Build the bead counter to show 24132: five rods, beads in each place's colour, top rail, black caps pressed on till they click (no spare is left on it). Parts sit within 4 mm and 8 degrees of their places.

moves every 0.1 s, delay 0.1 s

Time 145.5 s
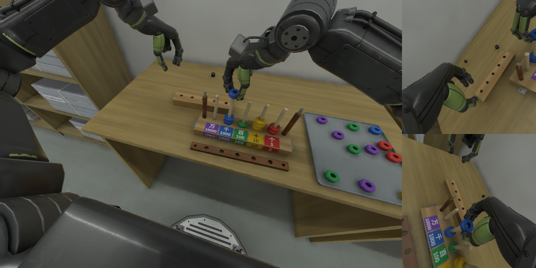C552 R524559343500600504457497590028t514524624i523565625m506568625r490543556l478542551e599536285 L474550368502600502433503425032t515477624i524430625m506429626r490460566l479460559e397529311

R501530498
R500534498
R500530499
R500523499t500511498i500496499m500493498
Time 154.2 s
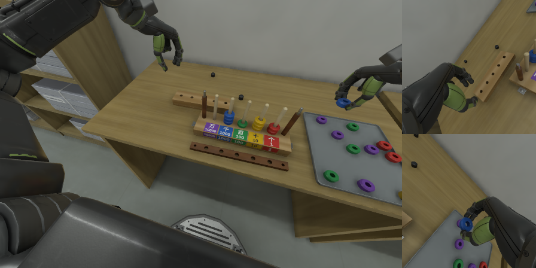C552 R606562338500600503508497600029t515525624i524569625m507568625r490541557l478542551e627543246 L473550368502600502433503425032t515477624i524430625m506429626r490460566l479460559e396529311

R448484502500490500500e490493523
R448484502500490501500e488490524
R448486502500490501500
R448489502500490501500
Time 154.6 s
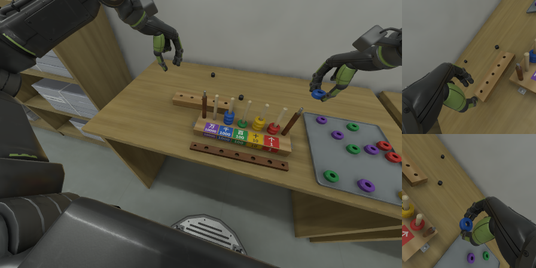C552 R583555340500600503493497600029t515525624i524569625m507568625r490543556l478542551e623539256 L473549368502600502433503425032t515477624i524430625m506429626r490460566l479460559e396529311

R447490502500491501500
R447493502500491500500
R447494502501491500500
R447496501501492501500e477492526
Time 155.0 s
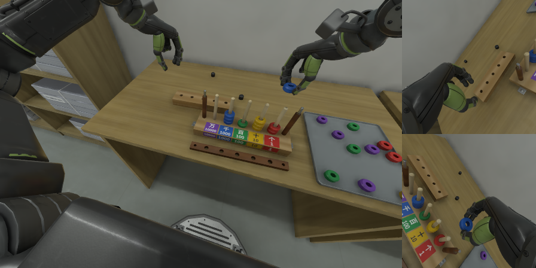C552 R560551341500600502479498598029t515525624i524569625m507568625r490543556l478542551e615535268 L473549368502600502433503425032t515477624i524430625m506429626r490460566l479460559e397528311

R447497501500493501500e475490525
R448498502500494500500
R451499502500494500500
R462499501501496501500
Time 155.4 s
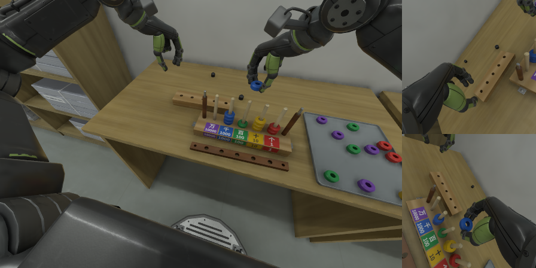C552 R536550342499600502468498595029t515525624i524569625m507568625r490543556l478542551e604532280 L473550368502600502433503425032t515477624i524430625m506429626r490460566l479460559e397529311

R474499499501498501500
R487499499
hold
hold
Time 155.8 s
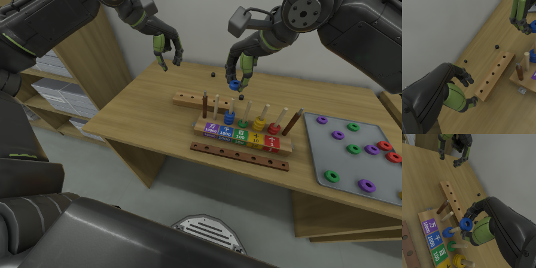C552 R524550343499600503464497593029t515525624i524569625m507568625r490543556l478542551e597530285 L474550368502600502433503425032t515477624i524430625m506429626r490460566l479460559e397529311

hold
hold
hold
R502499498
hold
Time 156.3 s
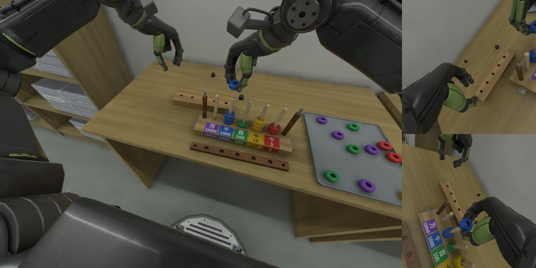C552 R524551343499600503464497593029t515525624i524569625m507568625r490543556l478542551e597531285 L474550368502600502433503425032t515477624i524430625m506429626r490460566l479460559e397529311

R502499498
hold
hold
R501507499
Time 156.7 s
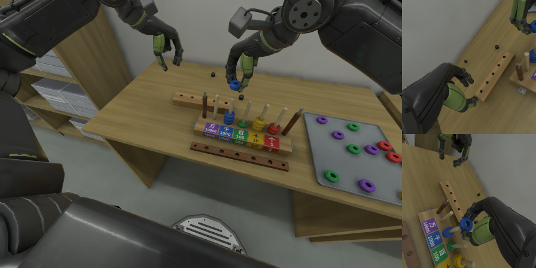C552 R524551343499600503464497593029t515525624i524569625m507568625r490543556l478542551e597531285 L474550368502600502433503425032t515477624i524430625m506429626r490460566l479460559e397529311

R502514499
R502518498
R501518498
R501518498
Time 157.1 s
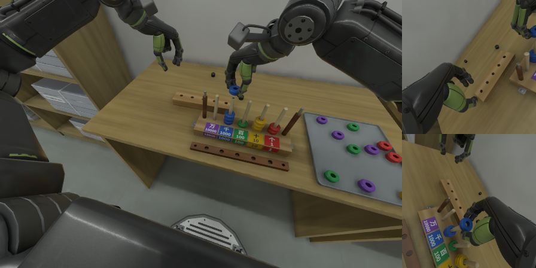C552 R525556343499600503464497593029t515525624i524569625m507568625r490543556l478542551e598534285 L474550368502600502433503425032t515477624i524430625m506429626r490460566l479460559e397529311

R501520498
R501525499e505512498
R500529499e503513499
R500526498
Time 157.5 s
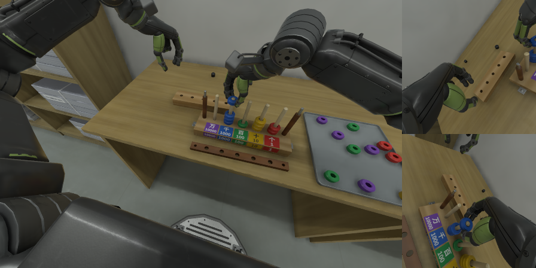C552 R525566343499600503464497593029t515525624i524569625m507568625r490543556l478542551e600539284 L474550368502600502433503425032t515477624i524430625m506429626r490460566l479460559e397529311

R500519498t501510498i499495499m499494498
R501510499t500503499i500498499m500498499
Rt500499500i500501500m500501500
Rt500497500i500503500m501503500
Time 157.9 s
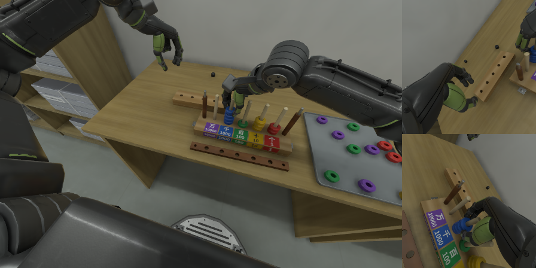C552 R525575342499600503464497593029t515524624i524569625m506569625r490543556l478542551e601544284 L474549368502600502433503425032t515477624i524430625m506429626r490460566l479460559e397528311

Rt500496500i500505500m500505500
R501499499t500495500i500505500m500506500r500498504l500499504
Rt500497500i500503500m500504500r500499504l500499503
R500497499m500501500r500498507l501498506
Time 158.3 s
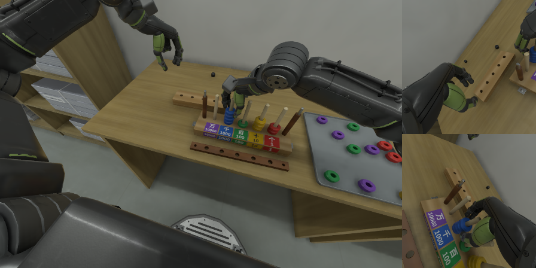C552 R525575343499600503464497593039t515520624i524574625m507574625r490542557l478541552e601544284 L474549368502600502433503425032t515477624i524430625m506429626r490460566l479460559e397529311

R500487499l500500503
R501475499r500501503l500500503
R501462499r500500502l500500502
R503454499r500500502
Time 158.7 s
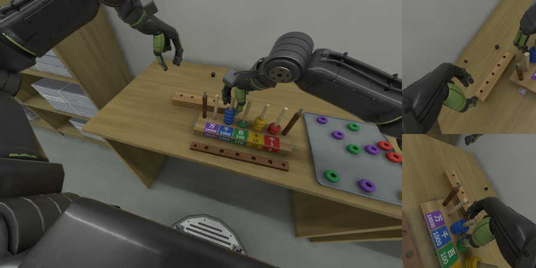C552 R525570343499600503464497593041t515519624i524575625m507575625r490541564l478540557e600541284 L474549368502600502433503425032t515477624i524430625m506429626r490460566l479460559e397528311

R512455500500499500500
R524462501500497500500l501500501
R539478503500496500500r500499501e518493484
R549493504500495500500l501499501
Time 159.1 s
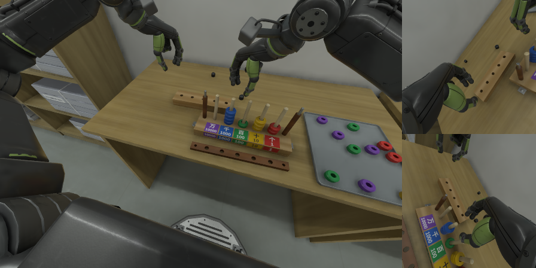C552 R530551343499600503462497593041t515519624i524575625m507575625r490541565l478540559e601533283 L474549368502600502433503425032t515477624i524430625m506429626r490460566l479460559e397529311

R552502504500494500500
R551506504500493500500
R551510504500492500500
R550514503500492500500
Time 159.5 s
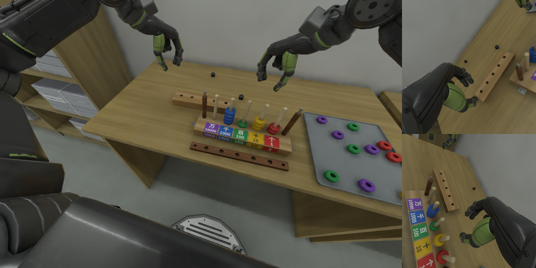C552 R551551345498600503454497589041t515519624i524575625m507575625r490540566l479539560e611537274 L474549368502600502433503425032t515477624i524430625m506429626r490460566l479460559e396529311

R549517503500492500500
R548519503500492499500
R547521503500492499500
R546523503500491500500
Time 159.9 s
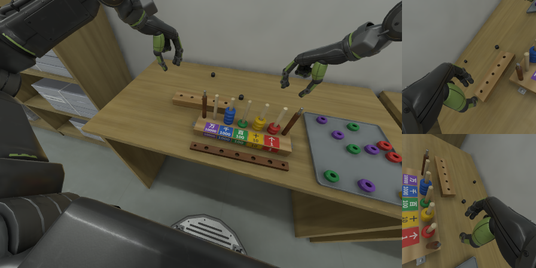C552 R573558347498600502443497582041t515519624i524575625m507575625r490540566l479539560e618544266 L473549368502600502433503425032t515477624i524430625m506429626r490460566l479460559e396529311

R546524503499491500500e504508494
R546524503500492499500
R546523503500493499500
R545524503500493499500
